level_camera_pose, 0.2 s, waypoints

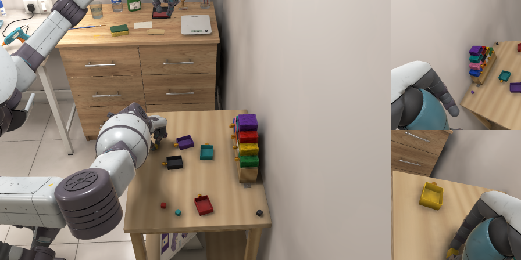R -157 1009 986, 0 100 0, 59 0 81, 3, tips 21 41 153, 24 73 155, 9 56 81. L -118 626 1298, 0 100 0, -83 0 55, 11, tips 21 -35 153, 23 -80 154, 9 -54 92. Base. Camera 1834, 0 69 72, 100 1 0
R461752496500600500559500581003t500500500i500500500m500500500 L470656575500600500417500555011t500500500i500500500m500500500 B500500500

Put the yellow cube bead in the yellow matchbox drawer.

R461748497500600500560500580000t501506499i501494498 Lt500501500
